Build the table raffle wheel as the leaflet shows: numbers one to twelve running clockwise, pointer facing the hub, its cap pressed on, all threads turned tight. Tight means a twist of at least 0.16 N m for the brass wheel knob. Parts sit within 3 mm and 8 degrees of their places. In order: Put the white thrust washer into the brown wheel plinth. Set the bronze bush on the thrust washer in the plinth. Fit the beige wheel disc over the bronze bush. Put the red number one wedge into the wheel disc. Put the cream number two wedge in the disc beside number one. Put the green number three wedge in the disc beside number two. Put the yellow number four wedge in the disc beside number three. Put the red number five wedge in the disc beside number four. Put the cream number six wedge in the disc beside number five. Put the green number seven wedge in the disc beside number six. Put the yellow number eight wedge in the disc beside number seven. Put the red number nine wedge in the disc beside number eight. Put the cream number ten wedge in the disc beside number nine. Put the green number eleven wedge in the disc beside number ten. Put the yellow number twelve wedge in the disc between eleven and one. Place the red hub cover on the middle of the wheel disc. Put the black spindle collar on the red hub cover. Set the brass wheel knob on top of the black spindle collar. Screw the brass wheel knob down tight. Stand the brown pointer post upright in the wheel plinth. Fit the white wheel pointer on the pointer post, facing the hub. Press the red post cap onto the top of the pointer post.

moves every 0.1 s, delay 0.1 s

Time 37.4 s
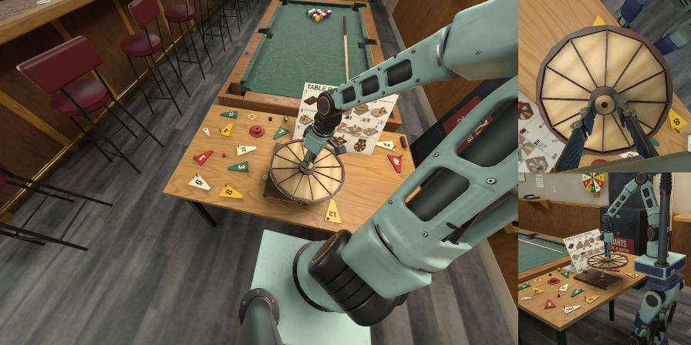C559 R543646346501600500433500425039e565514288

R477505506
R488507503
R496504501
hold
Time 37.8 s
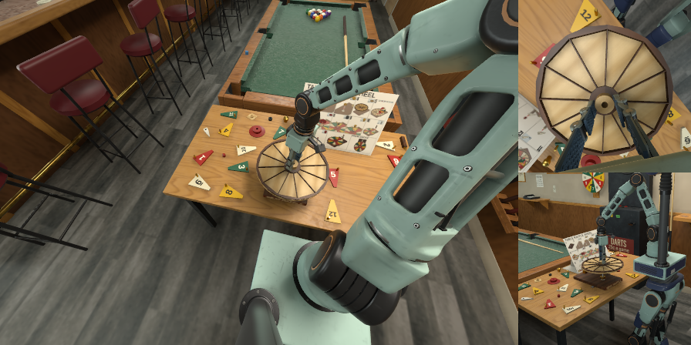C559 R532649349500600500434500425039e561516295

hold
hold
R500499500
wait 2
R501502500
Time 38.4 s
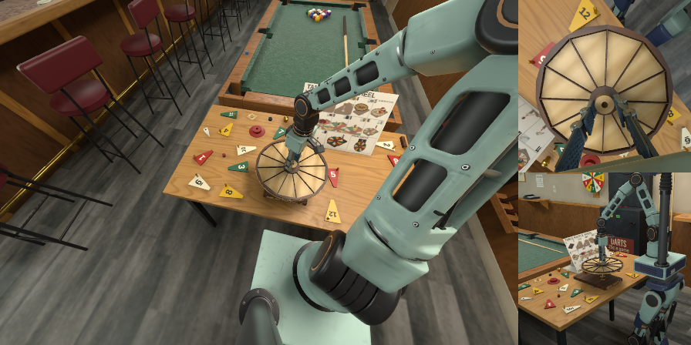C559 R532649349500600500434500425039e561516295

R501505500
R500508500
R500509500e503506508
R500510500e503507508
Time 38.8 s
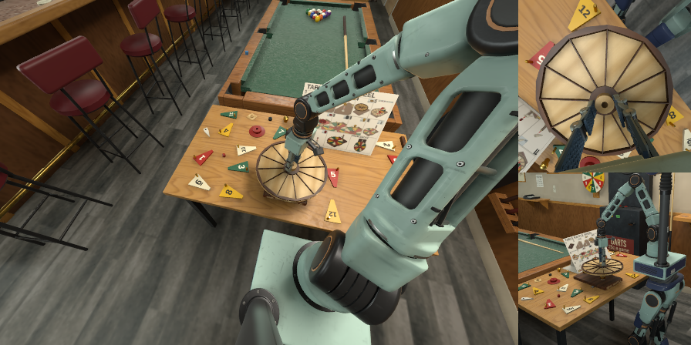C559 R532652349500600500434500425039e561517297

R500509500e501506507
R500508500
R500508500
hold
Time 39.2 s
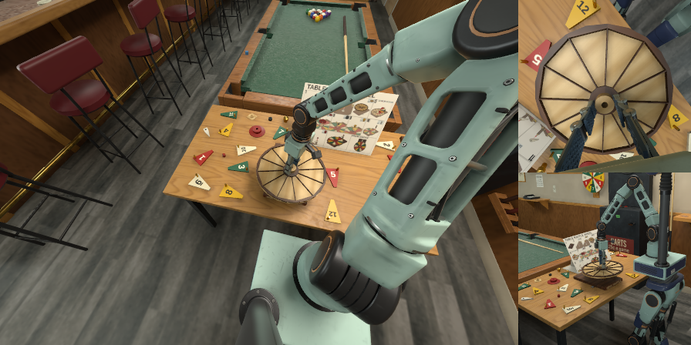C559 R532657349500600500434500425039e563520301

R500500499
hold
hold
R500508500
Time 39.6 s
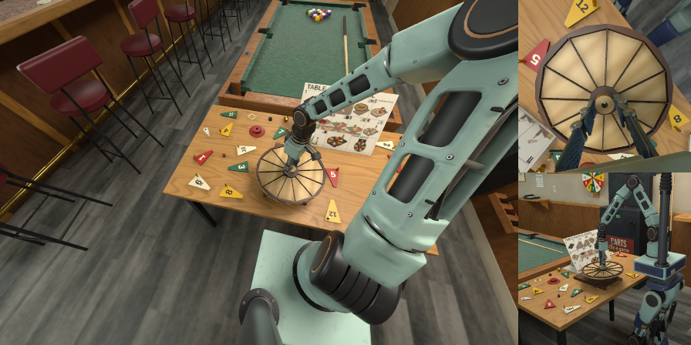C559 R532658349500600500434500425039e562520301

R500517500
R500521500
R500520500
R500516500
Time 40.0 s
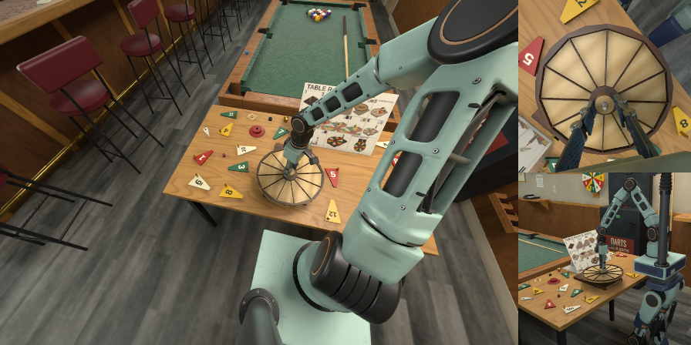C559 R532665349500600500434500425039e562524306

R500509500
R500503500
hold
hold
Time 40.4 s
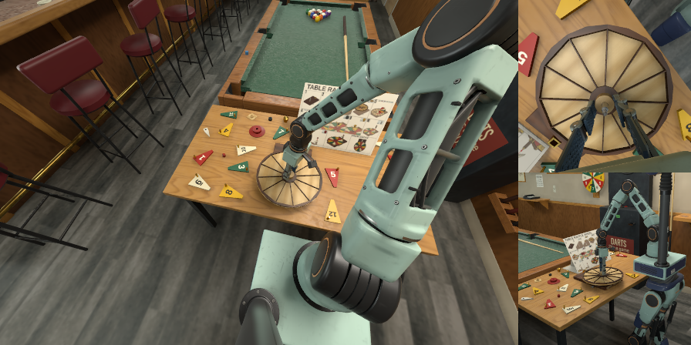C559 R532669349500600500434500425039e561527310

R500501500500500500517
hold
hold
hold
hold
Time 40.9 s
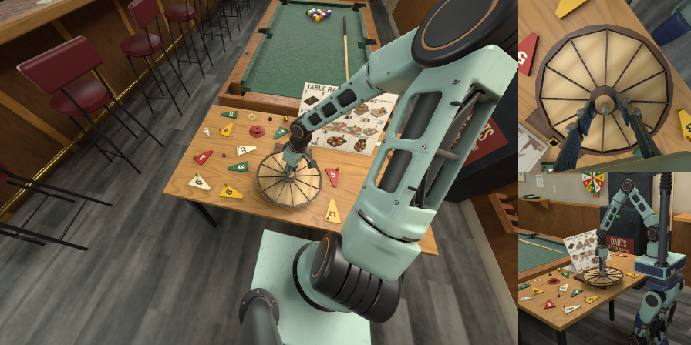C559 R532669349500600500434500425056e561527310

hold
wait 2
R500487500
R498473500500499500473
R488463503501497501500
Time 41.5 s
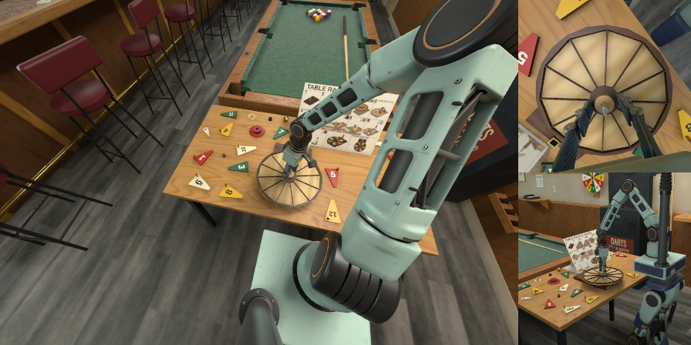C559 R532668349500600500434500425056e561525308

R475462507501495502500
R459471513502494502500
R446482517502494503500e486503510
R439492518502494503500
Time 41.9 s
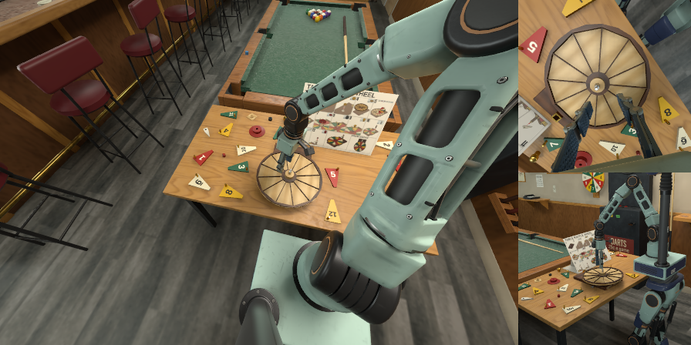C559 R522652353498600503439501421054e558519302

R439498518502494503500
R440503517502494503500
R441506517502495503500
R441508517502495503500
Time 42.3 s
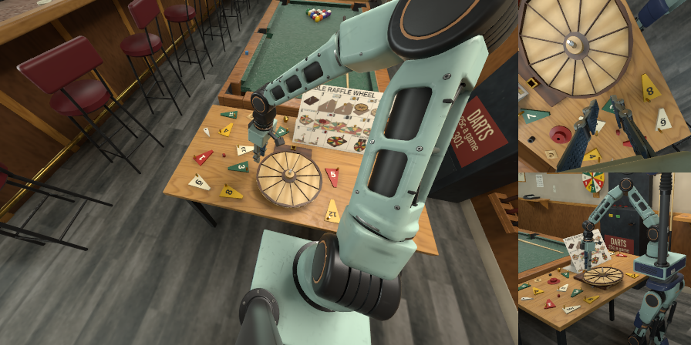C559 R495651361493600505446500416029e549525312

R441508517502495503500e473525524
R440510518502494503500e471528524
R442512518502495503500
R441513517502495504500
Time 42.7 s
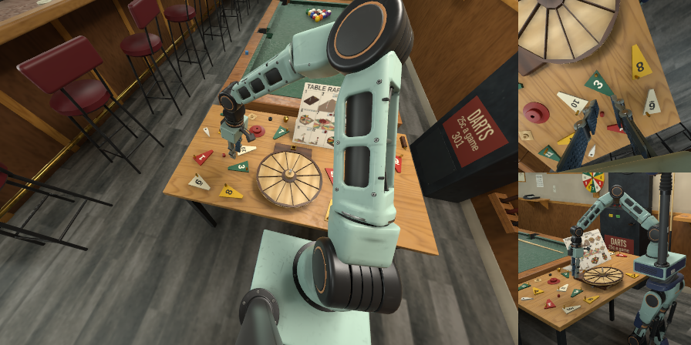C559 R468654368489599505453500412029e535536323

R441514517502494504500
R442515518503494503500
R443516518503495503500
R444517516502495504500
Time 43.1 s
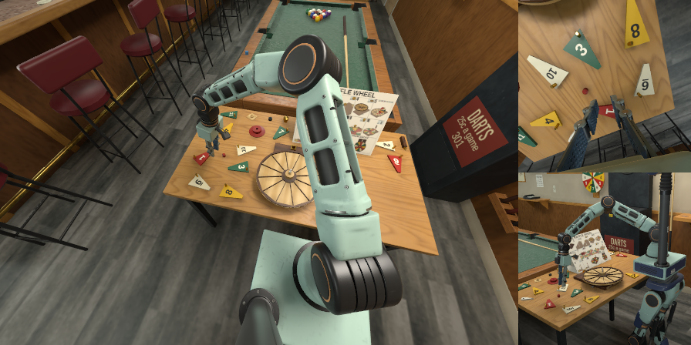C559 R442660376485599506461500408029e518551330

R448517516502495504500
R457516514503495504500
R466514511503495504500
R479512507502496503500
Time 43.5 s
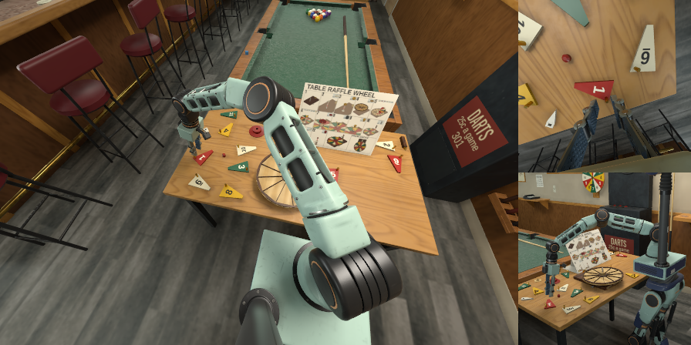C559 R420668383480598506468499405029e502569332

R489511504501497502500
R496506502
R500502501501500501500
hold
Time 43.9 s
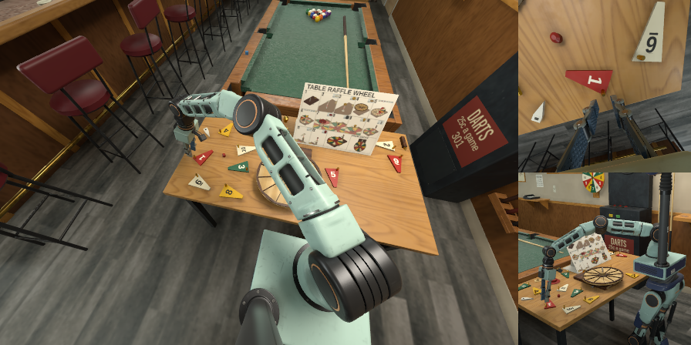C559 R413672385477597506473499404029e497576331

hold
hold
R501508500
R503515500e504508502
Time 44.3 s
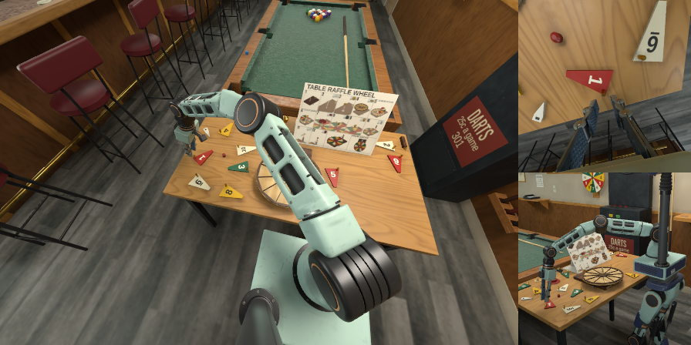C559 R414672385477597507473500404029e497576332

R502519500e503511502
R501517500e501511501
R500514499
R500509500
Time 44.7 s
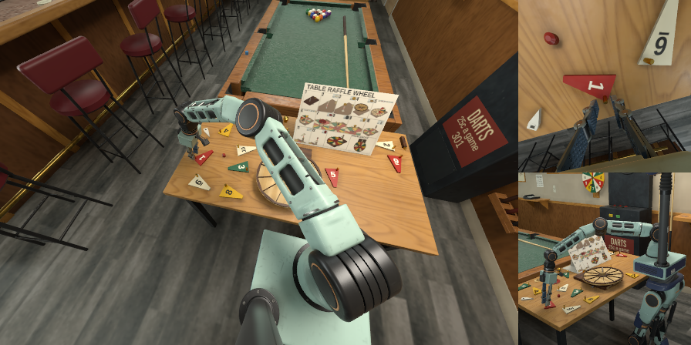C559 R414680385476597507473500404029e498580332

R500505500
hold
hold
R500499500500500500470
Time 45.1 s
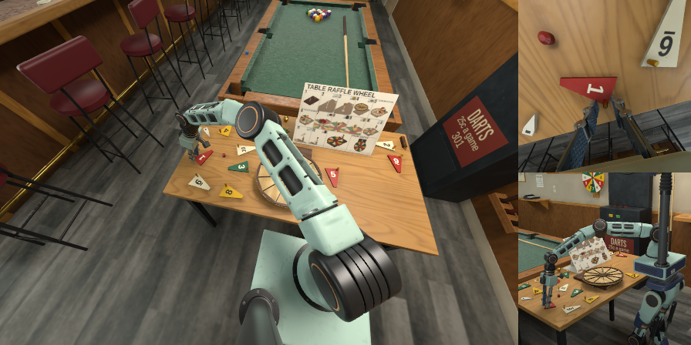C559 R414682385477597507473500404029e497582332

hold
hold
hold
hold
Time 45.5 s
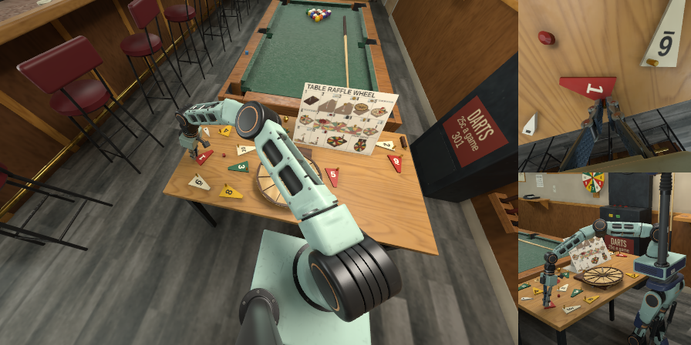C559 R414682385477597507473500404009e497582332

hold
hold
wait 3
R502488500500504500500
R506474500500510500500
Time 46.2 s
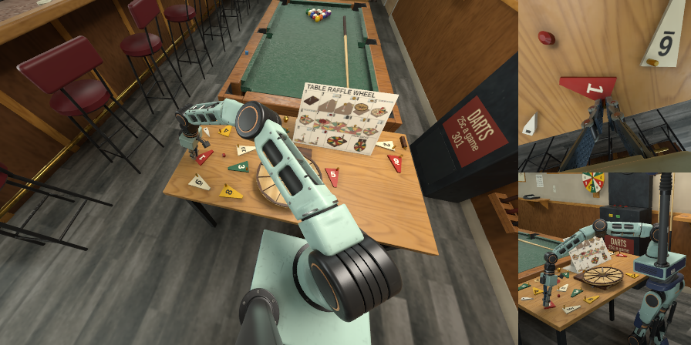C559 R415682385477597507472500404009e497582332

R517462500500518500500
R530460499500525500500
R544460500500530500500
R552466499499530500500
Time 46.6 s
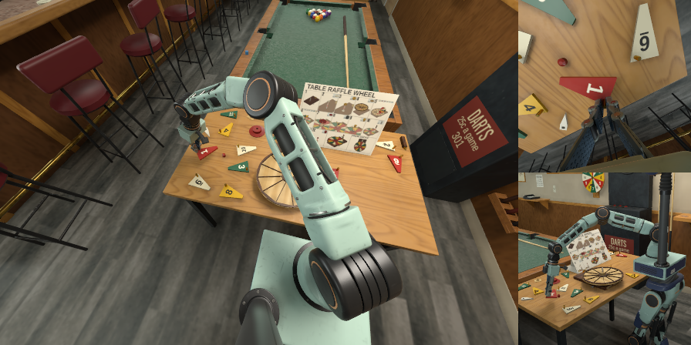C559 R424665385479597515444501417009e504563331

R557471499499531499500
R558475498498530499500e523458482
R559479498499529499500e523463481
R561482498499529499500
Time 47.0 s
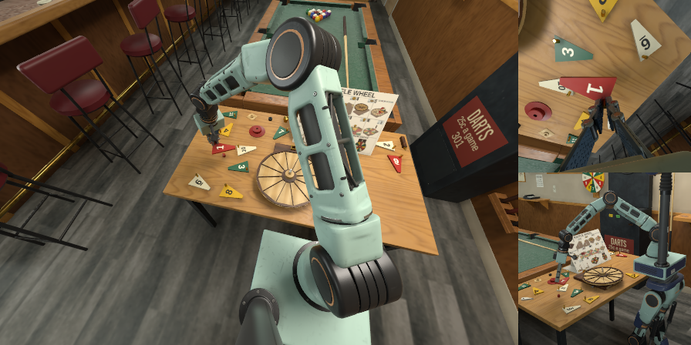C559 R450653384487597523412500452009e515540323

R561485498499529499500
R561487498499529499500
R563489499499530500500
R563491498499530500500
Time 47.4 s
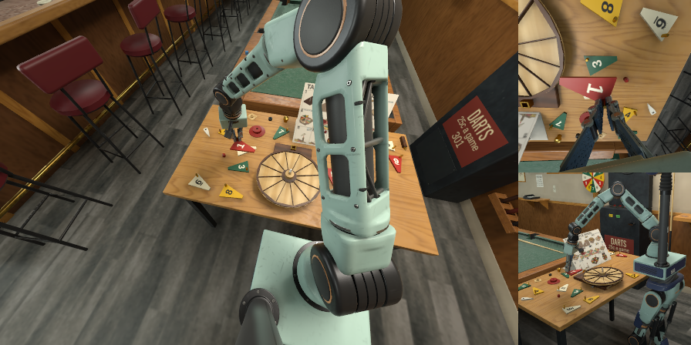C559 R476647382498597525400499494009e523526314

R564493498499530499500
R562496498499529499500
R564499498500530499500e512493493
R563501498500530499500
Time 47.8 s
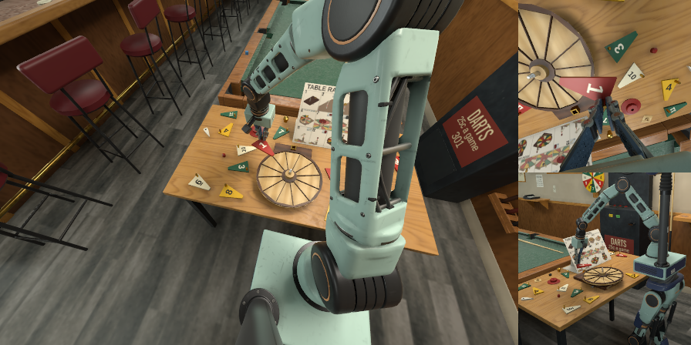C559 R505644381509597523408499539009e528520307

R562505498500532499500
R562511497499534499500
R557519497499534500500
R550526499500533500500
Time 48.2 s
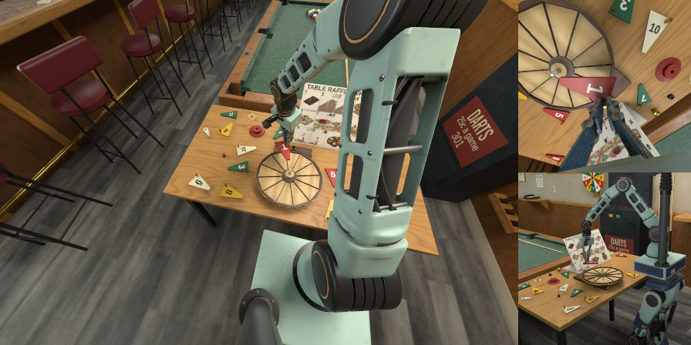C559 R532648380519597515438500579009e533519307

R532532499500527499500
R514532499501517499500
R504525499501508499500
R501517500
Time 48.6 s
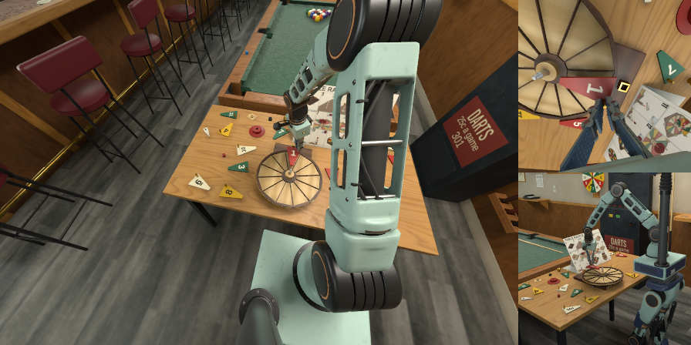C559 R544661379523597507469500595009e533527315

R499508500500500500500
hold
R500500500
hold
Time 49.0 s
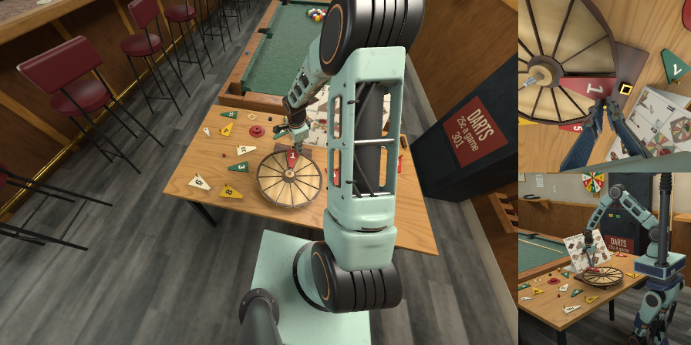C559 R544664379524597508470500595009e531530318

hold
hold
R499503500
R499506501
R499507501
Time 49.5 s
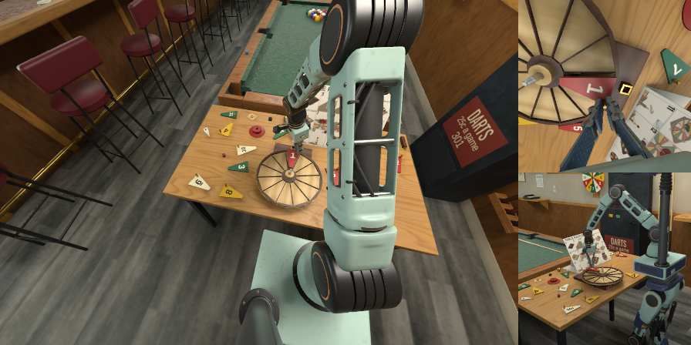C559 R544665379523597508470500595009e531530318

R500506500
R500506500
R500506500e504503503
R500504500e504502502
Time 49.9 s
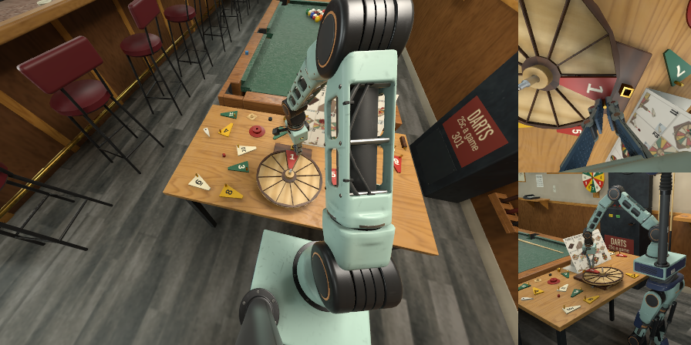C559 R544668379523597508470500595009e531532320

R500502499
R500501500
R500501500
hold
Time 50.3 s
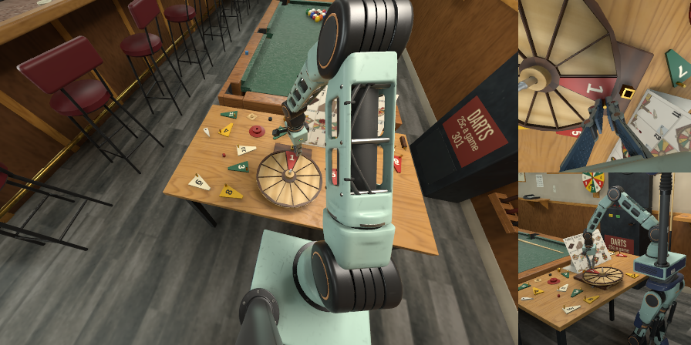C559 R544669379523597507470500595009e532533320

hold
R500500500500500500517
hold
hold
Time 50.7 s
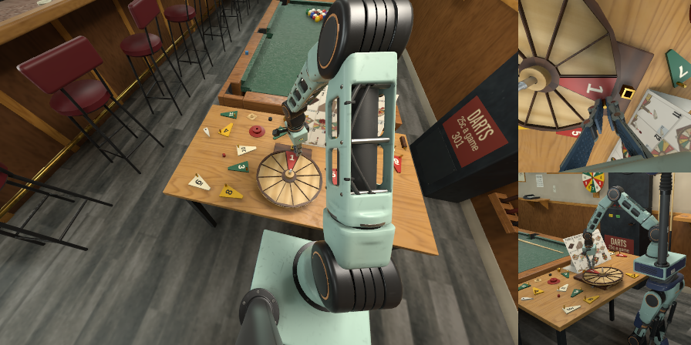C559 R544669379523597507470500595013e532533320

hold
hold
hold
R500488500
R503476500501500500504
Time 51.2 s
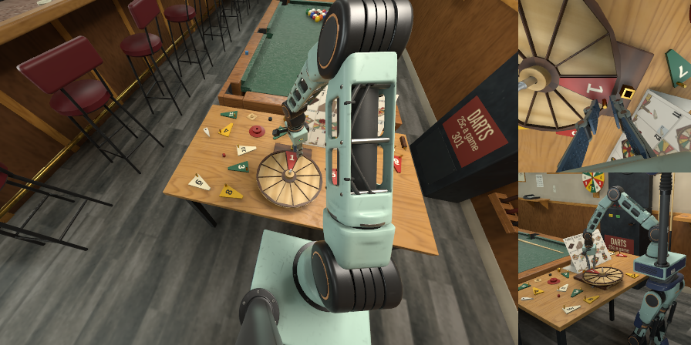C559 R544669379523597507470500595026e532533320

R520473502501498498500
R539476506501496496500
R551479508501496495500
R556480508502497495500
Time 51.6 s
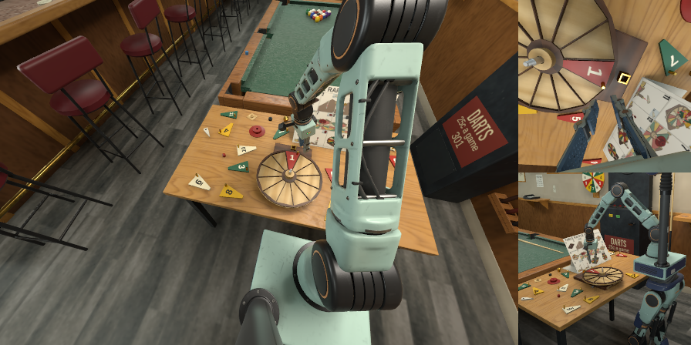C559 R552659380526596510467500594030e536527315

R557482508502497496500
R558484508501497496500
R558485508501497496500
R559486508502496496500
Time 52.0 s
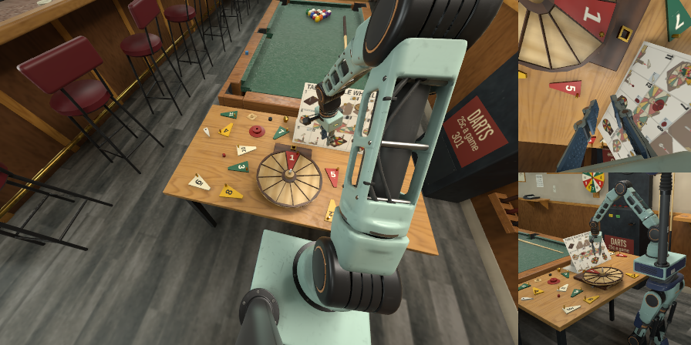C559 R577651384531594513462500593030e545525312

R557488508502497497500e528503497
R559489508502497496500e529506498
R559491508502497496500
R558493508502497496500
